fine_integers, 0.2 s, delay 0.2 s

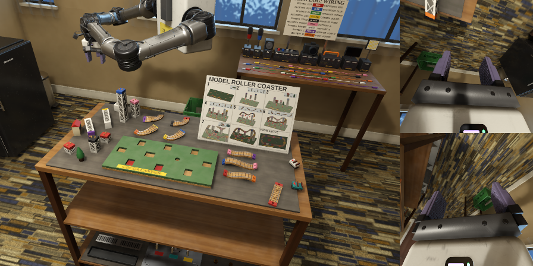R 385 -340 208, 0 0 -100, 0 -100 0, 94. L 455 -103 251, 0 -5 -100, 77 -64 3, 60. Base. Camera 791 1279 782, -48 -65 -58, -83 56 6
38545,-34024,20765,31412,9,3,9400,45541,-10310,25090,28104,13136,-369,5985,0,0,0

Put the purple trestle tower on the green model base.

38548,-33968,20745,31412,10,1,9400,49904,-2338,20911,25792,14684,-1981,4268,-5,-1,4
